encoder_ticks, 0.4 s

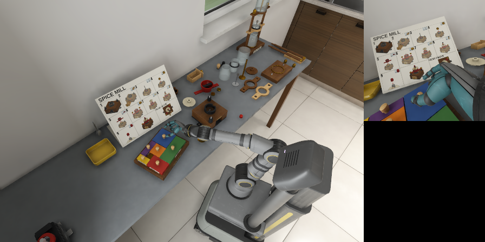R joints -16 -22 -12 124 143 -14 -73, 505 24 955, 68 54 -50, 61 -79 -1, 31, tips 12 9 105, 13 70 106, 6 36 62. Torso joints 293. Base. Camera 130 553 1856, 29 -54 -79, -89 -46 -1
1870,1797,1913,3454,3673,1885,1216,31,12,9,105,13,70,106,6,36,62,293,0,0,2048

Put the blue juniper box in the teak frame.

1726,1648,1783,3437,3677,1737,1108,32,13,8,105,13,70,106,6,36,62,293,0,0,2048
